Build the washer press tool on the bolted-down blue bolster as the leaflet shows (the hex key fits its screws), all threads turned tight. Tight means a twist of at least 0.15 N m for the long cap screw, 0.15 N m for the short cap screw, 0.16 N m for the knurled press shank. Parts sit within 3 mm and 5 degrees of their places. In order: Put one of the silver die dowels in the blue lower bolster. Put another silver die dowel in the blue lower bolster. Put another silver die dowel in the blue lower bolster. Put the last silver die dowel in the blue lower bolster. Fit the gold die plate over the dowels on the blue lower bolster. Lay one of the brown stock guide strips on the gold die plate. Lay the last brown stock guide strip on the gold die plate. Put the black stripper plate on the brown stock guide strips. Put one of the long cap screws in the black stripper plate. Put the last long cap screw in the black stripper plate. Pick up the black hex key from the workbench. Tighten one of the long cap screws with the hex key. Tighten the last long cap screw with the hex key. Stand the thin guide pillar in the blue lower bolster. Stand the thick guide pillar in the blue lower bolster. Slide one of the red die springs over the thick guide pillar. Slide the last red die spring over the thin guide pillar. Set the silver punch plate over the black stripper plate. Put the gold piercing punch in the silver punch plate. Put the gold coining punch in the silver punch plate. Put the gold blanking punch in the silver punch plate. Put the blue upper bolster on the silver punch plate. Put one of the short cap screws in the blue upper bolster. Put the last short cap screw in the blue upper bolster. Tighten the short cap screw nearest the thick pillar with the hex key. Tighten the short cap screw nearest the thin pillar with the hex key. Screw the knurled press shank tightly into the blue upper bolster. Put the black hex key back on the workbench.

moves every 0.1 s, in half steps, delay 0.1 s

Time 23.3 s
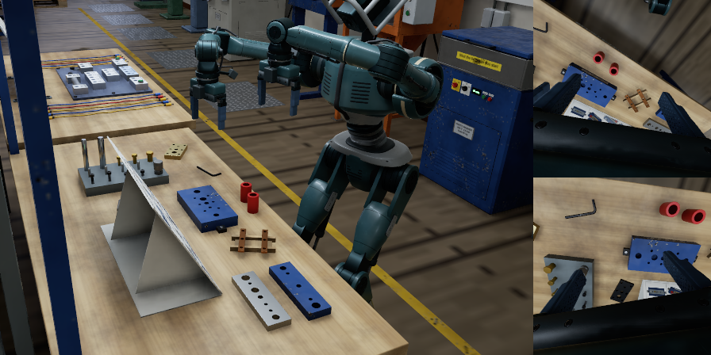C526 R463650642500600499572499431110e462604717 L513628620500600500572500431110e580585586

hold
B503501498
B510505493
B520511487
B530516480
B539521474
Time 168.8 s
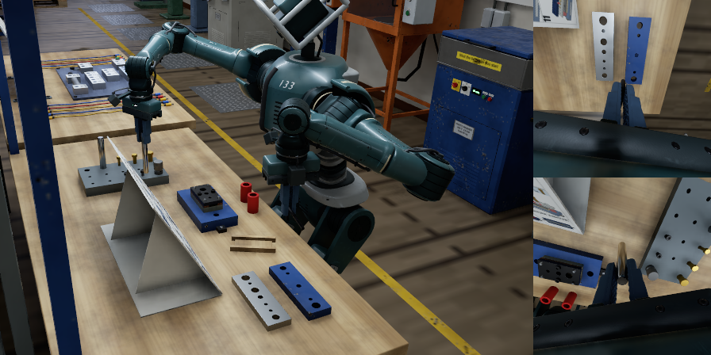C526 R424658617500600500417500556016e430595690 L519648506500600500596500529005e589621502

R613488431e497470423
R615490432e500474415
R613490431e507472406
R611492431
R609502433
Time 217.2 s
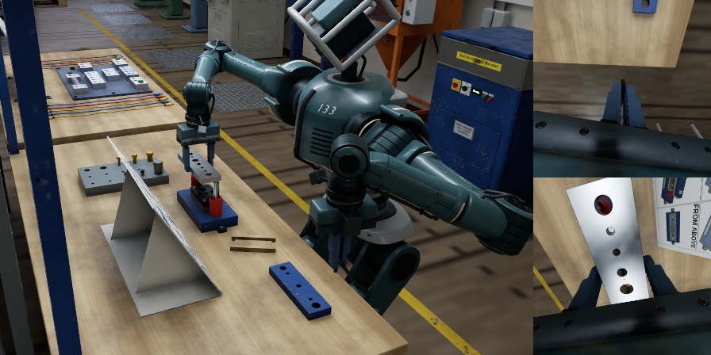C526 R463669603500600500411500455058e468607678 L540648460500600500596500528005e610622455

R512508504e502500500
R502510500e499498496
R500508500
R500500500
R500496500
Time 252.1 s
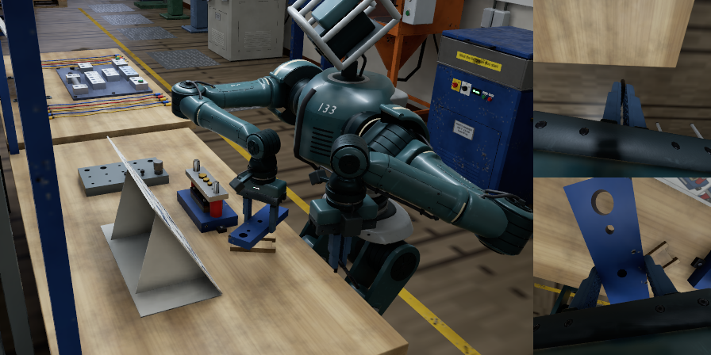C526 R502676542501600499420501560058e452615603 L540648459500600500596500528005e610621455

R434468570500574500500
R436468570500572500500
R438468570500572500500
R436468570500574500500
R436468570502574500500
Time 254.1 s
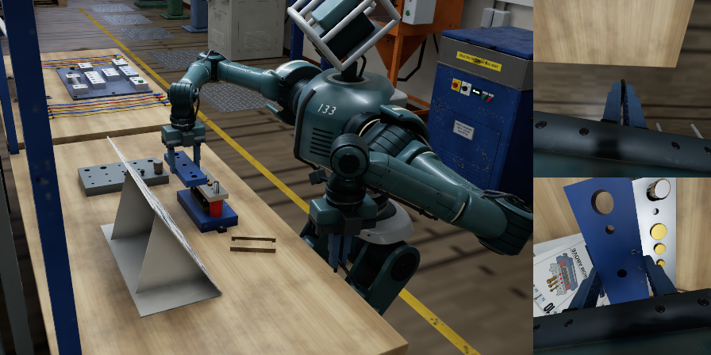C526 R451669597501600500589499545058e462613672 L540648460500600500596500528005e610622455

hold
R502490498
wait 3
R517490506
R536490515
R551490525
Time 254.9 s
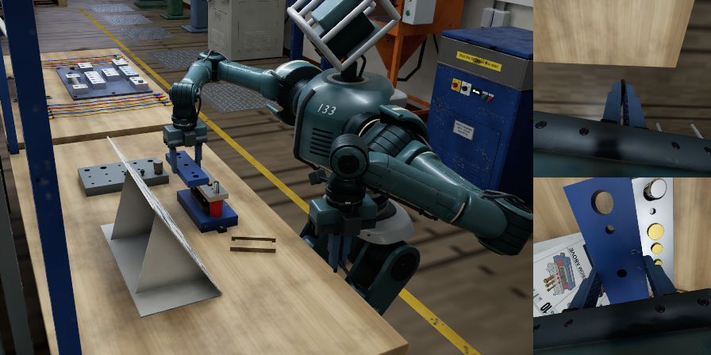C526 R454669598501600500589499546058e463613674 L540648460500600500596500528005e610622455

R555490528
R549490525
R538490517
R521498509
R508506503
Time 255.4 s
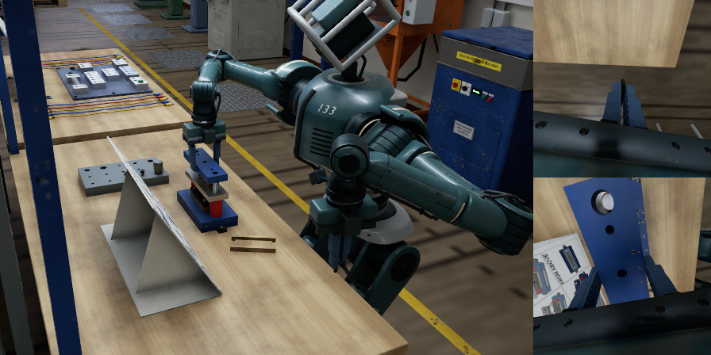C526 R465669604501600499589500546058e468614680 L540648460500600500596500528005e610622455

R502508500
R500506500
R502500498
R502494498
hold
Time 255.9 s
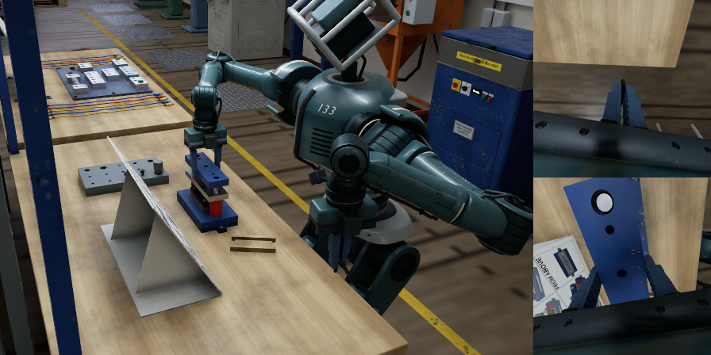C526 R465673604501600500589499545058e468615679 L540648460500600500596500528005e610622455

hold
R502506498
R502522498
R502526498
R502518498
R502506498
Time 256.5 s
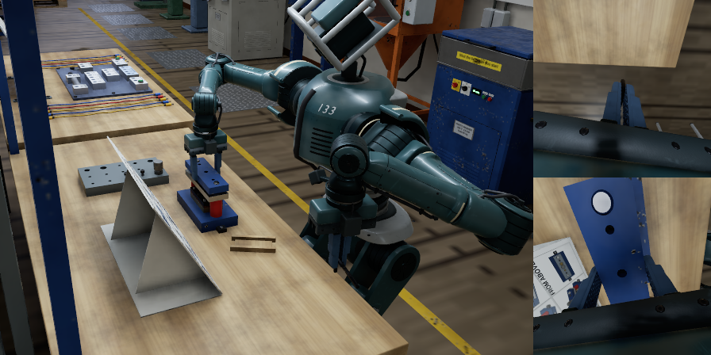C526 R465678604501600500589499545058e468617679 L540648460500600500596500528005e610622455

hold
R502496498
hold
R502504498500500500513
hold
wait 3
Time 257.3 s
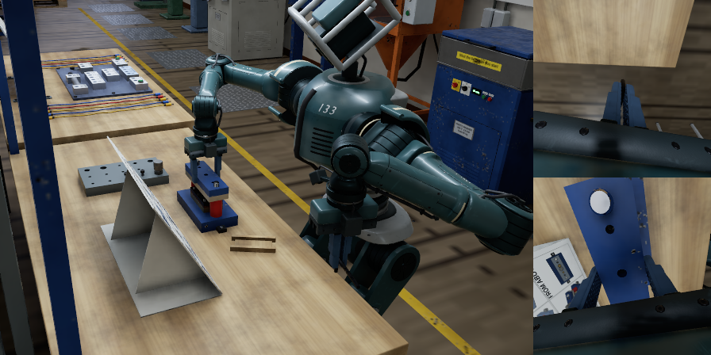C526 R465679604500600499589500546059e468618679 L540648460500600500596500528005e610622455

hold
R502498502
R500480502
R498460502500500500460e504482503
R491440505500496500460
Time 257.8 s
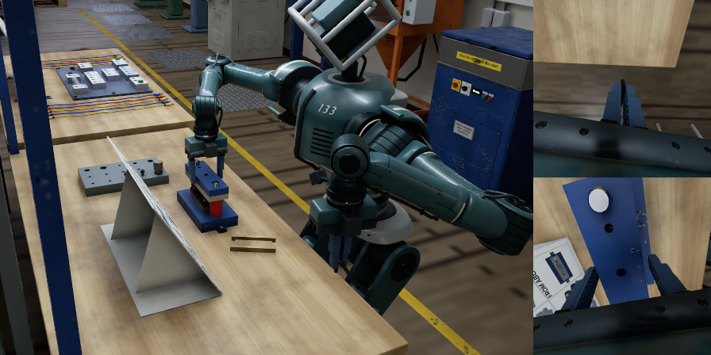C526 R465677604500600499589500546070e468616680 L540648460500600500596500528005e610621455

R480432511500490500463
R450444530500478500500
R419466546500466500500
R402494555500458498500
R395516559502454500500
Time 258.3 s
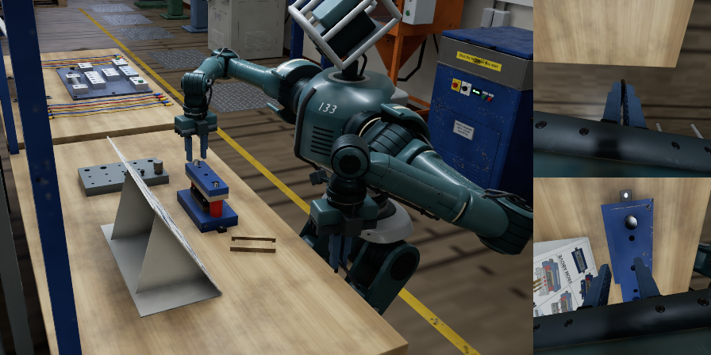C526 R453664611500600499579500561028e473614684 L540648460500600500596500528005e610621455

R395530560502452500500
R395538560502452502500
R395542560500454502500
R395542559500454502500
R395542559502454502500
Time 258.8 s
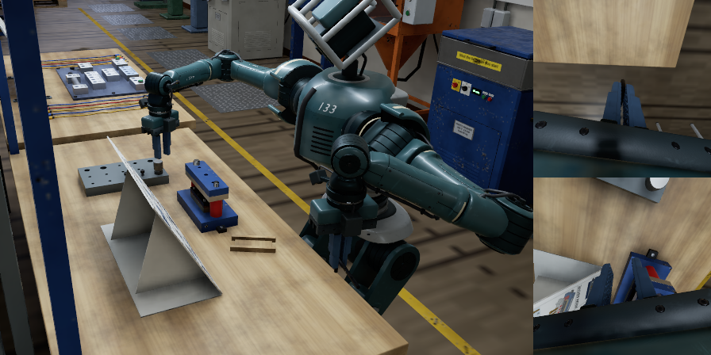C526 R425672627501600499547500588028e473616684 L540648460500600500596500528005e610621455

R397542557502456502500e471502472 Le500500498
R400544553502456502500
R409544548502460502500
R437544534502472502500
R467540518500486502500
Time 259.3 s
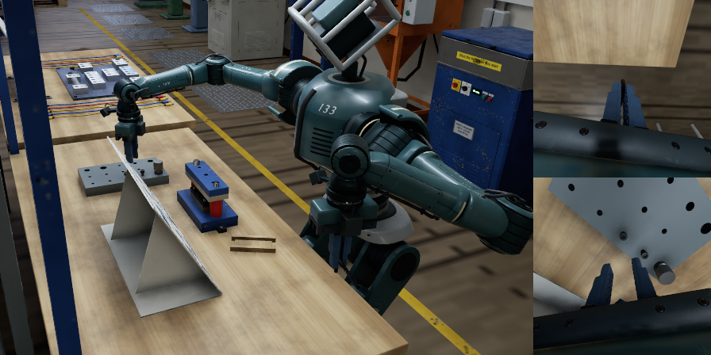C526 R400684641500600501511499599028e465618676 L540648460500600500596500528005e610621455

R489526505
R496510501
hold
hold
hold
hold
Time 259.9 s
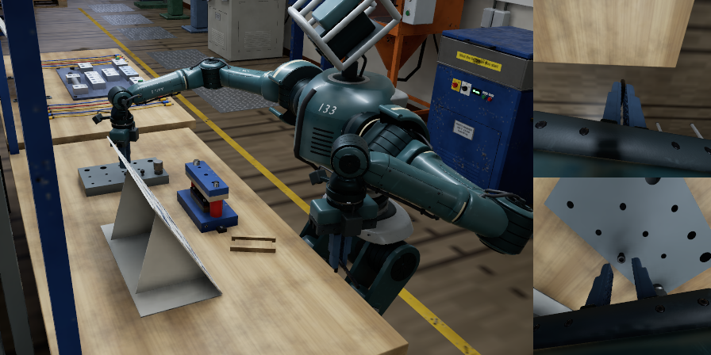C526 R397688642499600500507500600028e464619675 L540648460500600500596500528005e610621455

R500502500
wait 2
R498500500
hold
R500500500
R500508500
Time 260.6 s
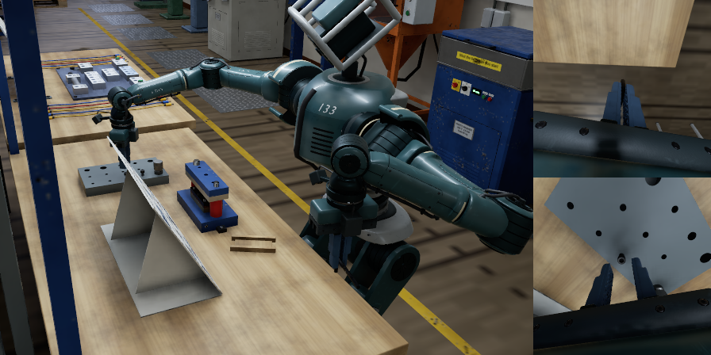C526 R397688642499600500507500600028e464619675 L540648460500600500596500528005e610621455

R500524498
R500534498
R500536498
R500526500
R500512500
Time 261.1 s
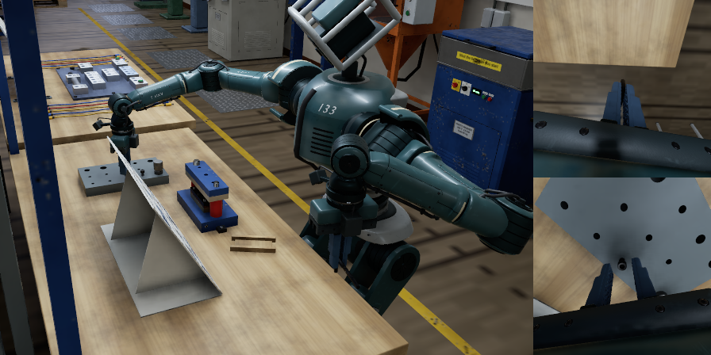C526 R397695642500600500507500600028e463622673 L540648460500600500596500528005e610621455

hold
hold
R500500500500498500472
hold
R500500500500500500500
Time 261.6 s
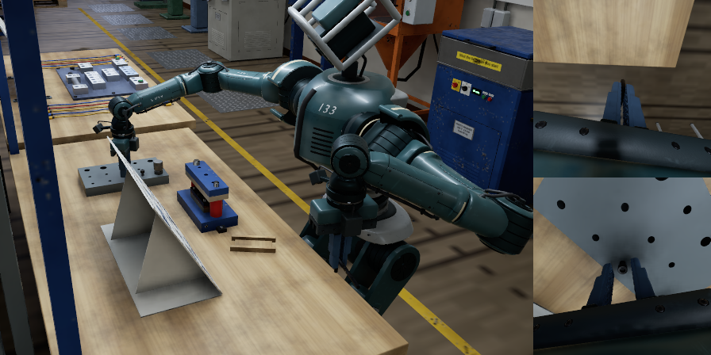C526 R397696642499600500506500600017e463622673 L540648460500600500596500528005e610621455

hold
hold
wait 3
R500478500
R500458500
R500446500
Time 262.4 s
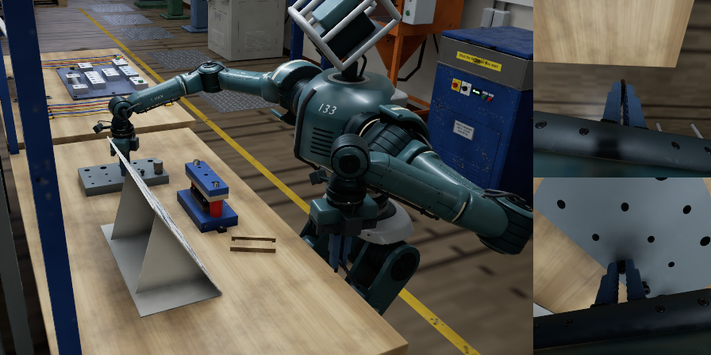C526 R397693642499600500507500600012e464621674 L540648460500600500596500528005e610621455

R502452500
R500470500
hold
hold
hold
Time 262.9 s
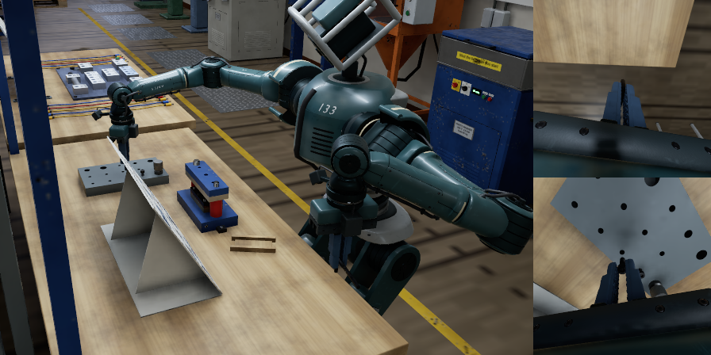C526 R397685642499600500507500600012e464619675 L540648460500600500596500528005e610621455

hold
B499497500
B497492500
B494486500
B492480500
B490475500
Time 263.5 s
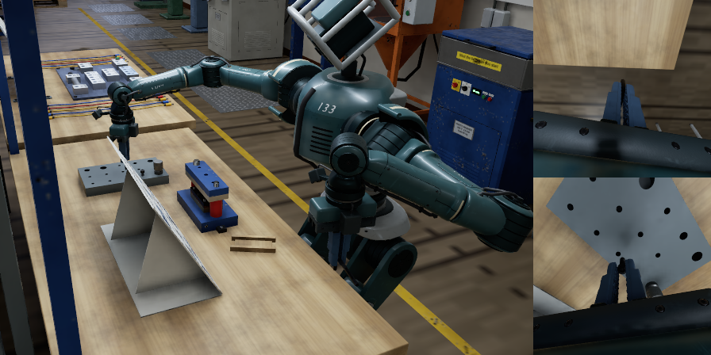C526 R397685646499600500507500600012e464619680 L540648464500600500596500528005e610621460

B489471499
B487468499
B486465499
B485463500
B485462500
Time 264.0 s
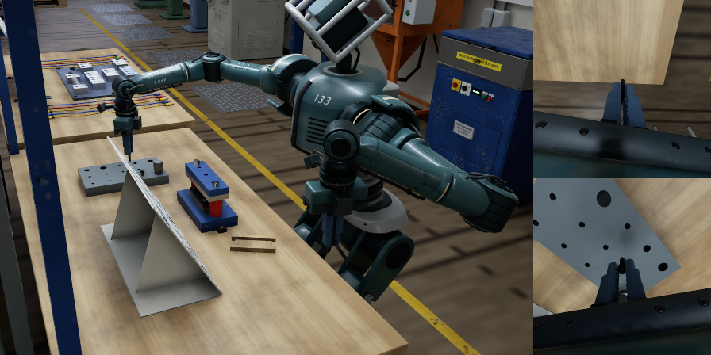C526 R396685664499600500507500600012e463619699 L538648481500600500596500528005e608621479

B486464500
B487466499
B487468499
B488471500
B490474500
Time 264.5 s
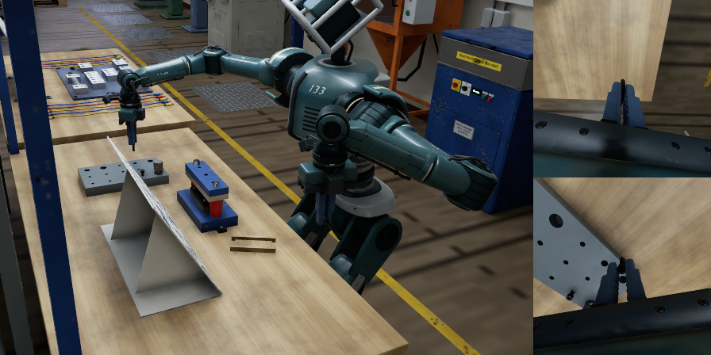C526 R395685684499600500507500600012e462619719 L537648501500600500596500528005e607621498

B492479500
B494485500
B496491500
hold
hold
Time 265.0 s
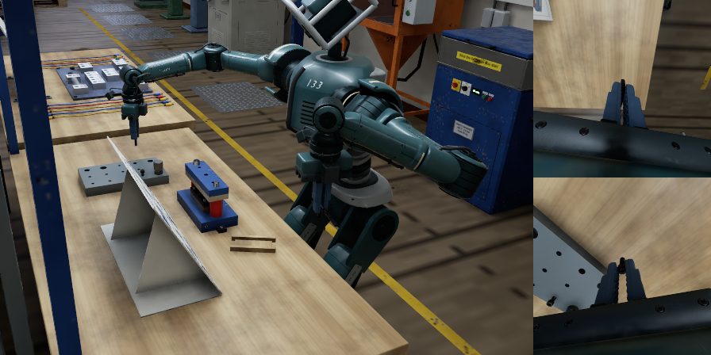C526 R394685693499600500507500600012e461619726 L536648511500600500596500528005e606621505

R501498496500498500500
R509494479500490500500
R520490458500478500500
R531484433500466500500
R539478414500456500500
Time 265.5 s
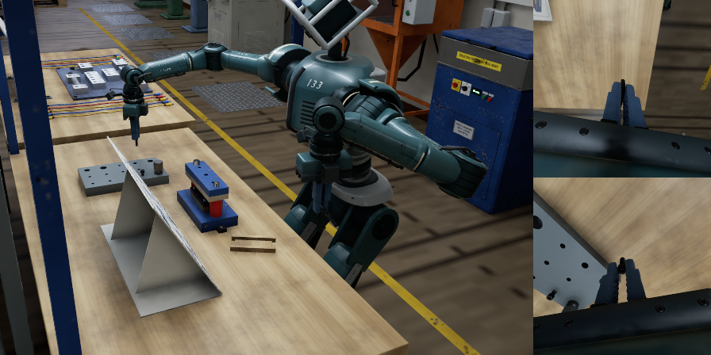C526 R397683687499600500496500600012e461618726 L536648510500600500596500528005e606621505

R547474401500448498500
R554474396500444498500
R556474394500444498500
R558472395500444500500e476488467
R562472397498444500500e477484459
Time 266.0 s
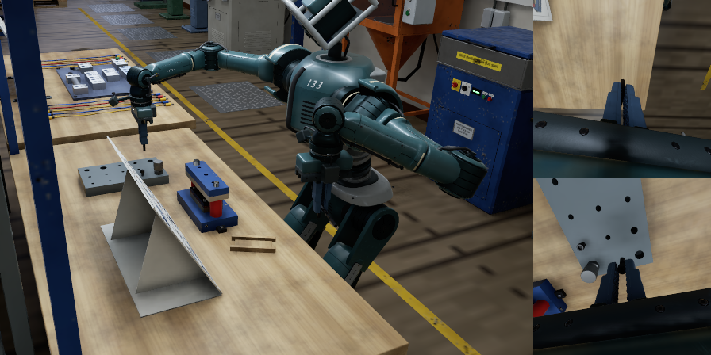C526 R410677661500600501450499587012e456617719 L536648510500600500596500528005e606621505

R564474399500442498500
R565474402500442498500
R567472402500442500500
R571472404498444500500
R575472405498444498500
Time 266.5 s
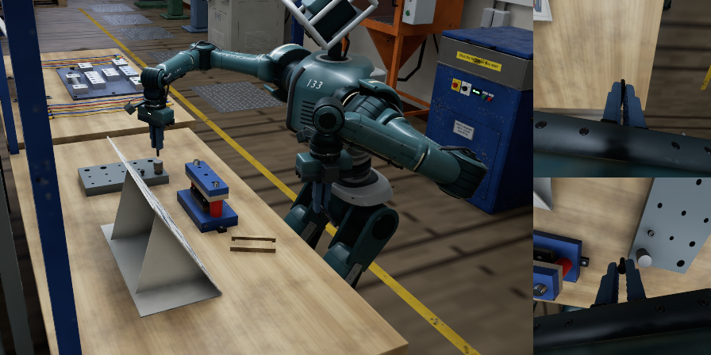C526 R428669634499600500413499550012e449614705 L536648510500600500596500528005e606621505

R576474409500444498500e479482427
R580474410500442500500
R584472414500442500500
R586472416500444498500
R587476421500444498500
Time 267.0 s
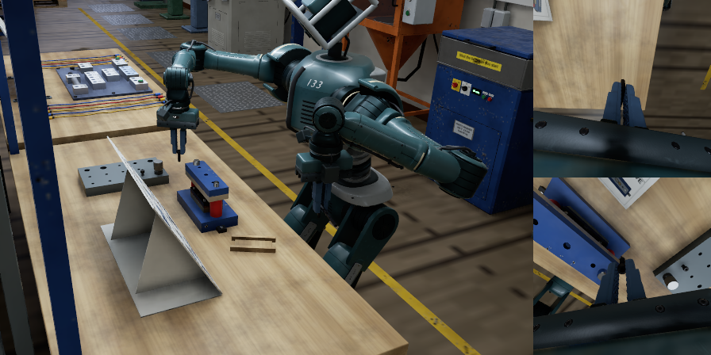C526 R449662611500600500400500499012e445609683 L536648510500600500596500528005e606621505

R589480423498446500500
R582496432498452500500
R568516444498460498500
R541534465500474498500
R516538484500488500500
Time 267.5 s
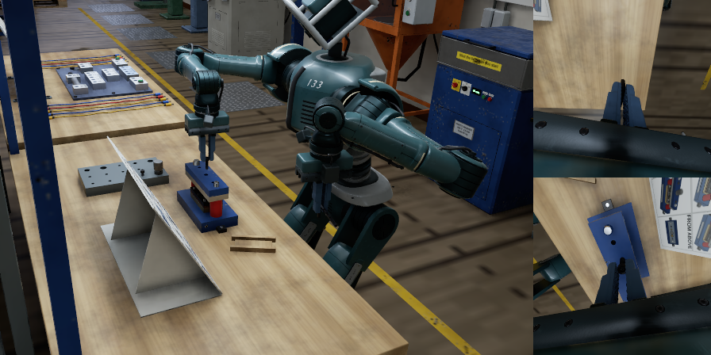C526 R470661593501600500410501457012e446610664 L536648510500600500596500528005e606621505

R504526497
hold
hold
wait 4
R498500502
hold
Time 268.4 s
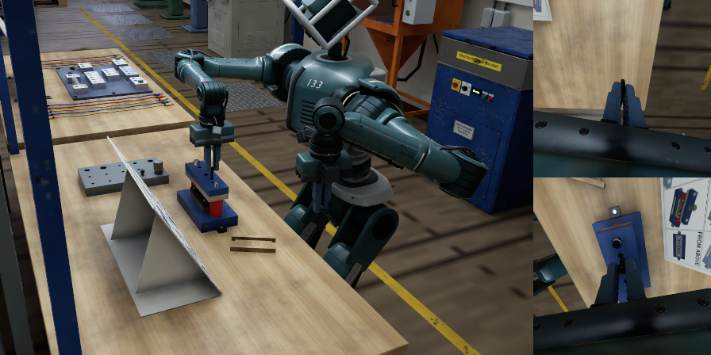C526 R471666592501600500411500455012e446612664 L536648510500600500596500528005e606621505

hold
hold
R504504499
R508510497502500500500
R506510497
R502508498
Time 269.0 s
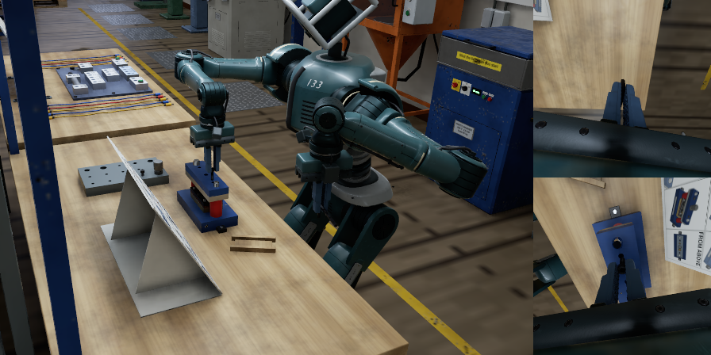C526 R472667592500600501411501455012e446612663 L536648510500600500596500528005e606621505

R500512500
R500514500
R500510500
hold
hold
